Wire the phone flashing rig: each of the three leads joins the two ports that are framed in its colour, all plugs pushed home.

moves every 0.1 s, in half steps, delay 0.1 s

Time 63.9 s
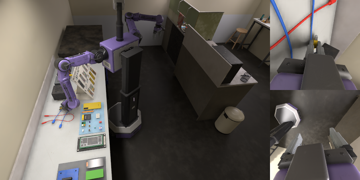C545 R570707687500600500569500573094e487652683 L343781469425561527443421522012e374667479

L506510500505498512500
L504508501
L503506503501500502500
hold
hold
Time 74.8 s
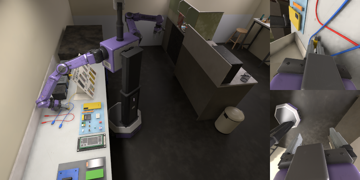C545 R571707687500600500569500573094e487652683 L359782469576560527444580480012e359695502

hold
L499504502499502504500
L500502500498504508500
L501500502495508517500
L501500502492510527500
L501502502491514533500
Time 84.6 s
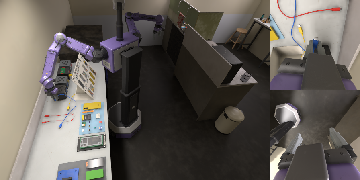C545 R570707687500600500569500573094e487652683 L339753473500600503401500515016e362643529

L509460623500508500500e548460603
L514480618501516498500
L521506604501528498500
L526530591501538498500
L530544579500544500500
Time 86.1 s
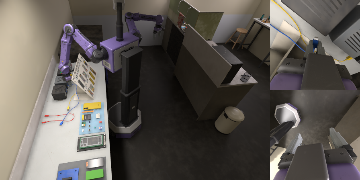C545 R570707687500600500569500573094e487652683 L349768528502600500441501581016e372638558

L484528550501546502500e498520522
L481524545499544502500e499522525
L480520540500538500500
L483514531500530500500
L488510520500520500500
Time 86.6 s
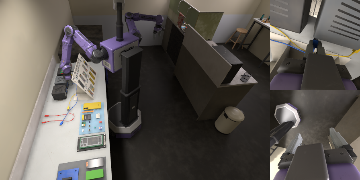C545 R570707687500600500569500573094e487652683 L346774539501600500472500596016e371643563

hold
L497502503
hold
hold
hold
L494498498
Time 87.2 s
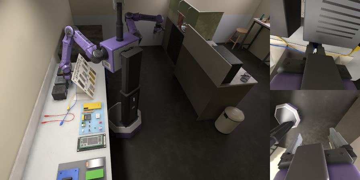C545 R570707687500600500569500573094e487652683 L344775541501600500480500598016e371644564

L488498497500502500500
L485500496
L485500496
L481500495
L474500495
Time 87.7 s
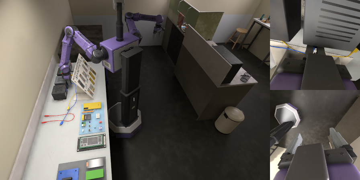C545 R570707687500600500569500573094e487652683 L342775541501600500481500598016e371645564

L469500493
L464500494
L473500494
L486500498
L496500501
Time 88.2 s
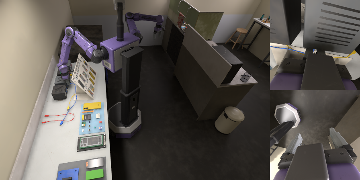C545 R571708687500600500569500573094e487652683 L340775540503600501481500598016e370647565

L502500501
hold
L504500501
hold
hold
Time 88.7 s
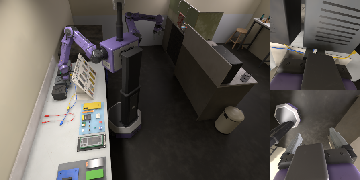C545 R570707687500600500569500573094e487652683 L340775540501600500481500598016e370645564

L502500501500500500516
L500498500
L500492500
L502484499
L510476494500496500500
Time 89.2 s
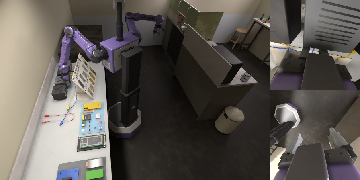C545 R570707687500600500569500573094e487652683 L340774540501600500481500598032e370645564

L516470488500492500500e518476503
L524474467500486500500e510476488
L528480444500480500500e496478470
L533492412500472500500e479484442
L533498391500466500500e469490425
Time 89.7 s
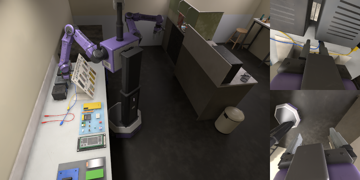C545 R571707687500600500569500573094e487652683 L345769534500600500472500596032e372640562

L533504376500462500500e464498413
L532506372500460500500e463504411
L533508370500458500500e465512411
L533508370500458500500
L526508370498458499500
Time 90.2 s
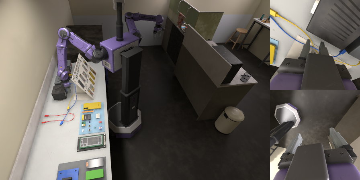C545 R570707687500600500569500573094e487652683 L351770507500600501446500584032e365639544

L520508369498460499500
L515508367498460499500
L508508367500458500500
L505508366500458500500e483546429
L505508366498458499500
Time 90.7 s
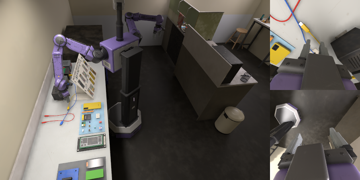C545 R570707687500600500569500573094e487652683 L355772479500600501422500563032e360645526

L505508366498458499500
L504508368498458501500
L505508366498458501500
L504508368498458501500
L503510378500462500500
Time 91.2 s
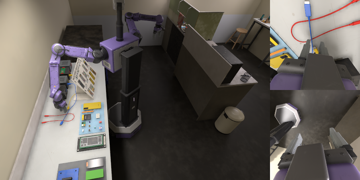C545 R570707687500600500569500573094e487652683 L356774450500600500407500536032e358656509

L503512393500466500500
L501512421500476500500
L503510447498484501500
L501506473498492501500
hold
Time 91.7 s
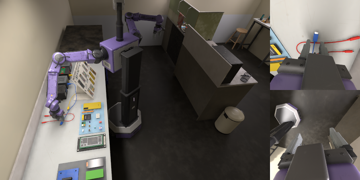C545 R570707687500600500569500573094e487652683 L356776431500600501401500516032e362666495

L499500498
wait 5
L499500502
hold
hold
hold
L498508499
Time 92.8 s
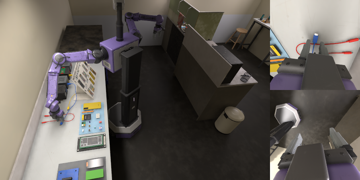C545 R570707687500600500569500573094e487652683 L356776430500600500401500515032e362667494

L498518499
L498534499
L500544500
L500542500
L500530500
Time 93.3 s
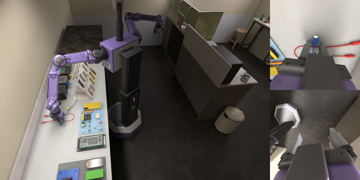C545 R570707687500600500569500573094e487652683 L356782430500600500401500515032e363670492

L500516500
hold
hold
hold
L500500500500500500468
hold
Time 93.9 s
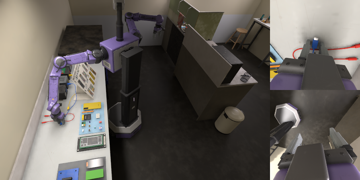C545 R570707687500600500569500573094e487652683 L356785430500600500401500515032e364672490

hold
L499498502
L499488502
L499472502
L498450508
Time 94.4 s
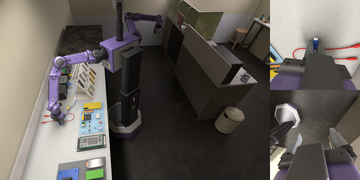C545 R570707687500600500569500573094e487652683 L356785430500600500401500515016e364671490

L498432514
L500436516e484464541
L498450514e486478534
L500472508e492488521
hold
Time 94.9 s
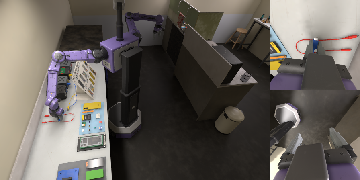C545 R570707687500600500569500573094e487652683 L356773433500600500401500515016e361665498

L500498500
hold
hold
L498498514
L494498529
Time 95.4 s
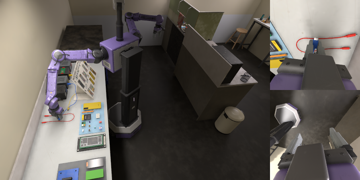C545 R570707687500600500569500573094e487652683 L355771433500600500401500515016e360664499

L488496559
L482494586
L481494613500504500500
L483492628500512500500
L490494632501526498500
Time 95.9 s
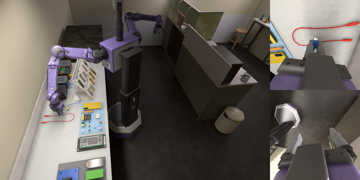C545 R570707687500600500569500573094e487652683 L353771446499600500401500516016e358658508

L499496629501538498500e502456582
L506500620501546498500e506462574
L507500614500548500500e510464567
L508500610500548500500e514464560
L506500610500548500500e517464557
